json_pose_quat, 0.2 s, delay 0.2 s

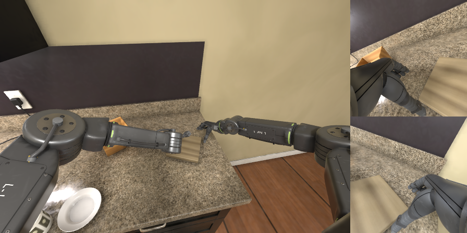R 623 -256 67, 6 45 -89, 100 3 8, 80, tips 13 -7 104, 18 85 106, 3 85 105, -10 86 102, -23 82 89. L 566 -55 86, 21 -17 -96, -85 -51 -10, 80, tips 12 7 104, 18 -85 106, 3 -85 106, -10 -86 102, -24 -84 88. Camera 140 -19 581, 78 -15 -60, -19 -98 0
{"right": {"position": [0.623, -0.256, 0.067], "rotation": [0.136, -0.669, -0.706, -0.188], "gripper": 0.080, "thumb": [0.013, -0.007, 0.104], "index": [0.018, 0.085, 0.106], "middle": [0.003, 0.085, 0.105], "ring": [-0.010, 0.086, 0.102], "little": [-0.023, 0.082, 0.089]}, "left": {"position": [0.566, -0.055, 0.086], "rotation": [0.021, 0.859, -0.494, 0.135], "gripper": 0.080, "thumb": [0.012, 0.007, 0.104], "index": [0.018, -0.085, 0.106], "middle": [0.003, -0.085, 0.106], "ring": [-0.010, -0.086, 0.102], "little": [-0.024, -0.084, 0.088]}}

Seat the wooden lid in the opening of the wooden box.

{"right": {"position": [0.622, -0.255, 0.063], "rotation": [0.136, -0.669, -0.706, -0.187], "gripper": 0.079, "thumb": [0.013, -0.007, 0.105], "little": [-0.024, 0.085, 0.087]}, "left": {"position": [0.560, -0.072, 0.063], "rotation": [0.024, 0.857, -0.495, 0.138], "thumb": [0.013, 0.007, 0.104], "middle": [0.003, -0.086, 0.106], "little": [-0.024, -0.086, 0.088]}}
